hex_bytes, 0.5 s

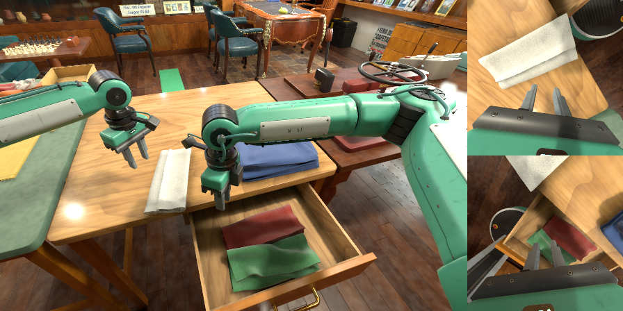R -26 443 320, 0 99 -10, 37 10 92, 23. L -269 418 443, 0 100 0, -50 0 -87, 34. Base. Head -8 42. Camera 1309, 0 67 74, 100 0 0

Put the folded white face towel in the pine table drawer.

AA776472D7D8845BE2C397276247FB8007F6BF6B89800800800800800
